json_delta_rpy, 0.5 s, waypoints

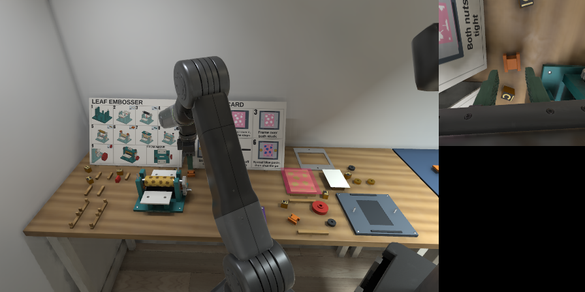R 585 -182 68, 0 0 -100, -82 57 0, 37. Base. Camera -102 252 693, 63 -54 -56, -65 -76 0

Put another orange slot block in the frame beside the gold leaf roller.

{"arm": {"position": {"x": -0.8, "y": -0.4, "z": -45.8}, "rotation": {"roll": 0.0, "pitch": -0.1, "yaw": -0.1}}}
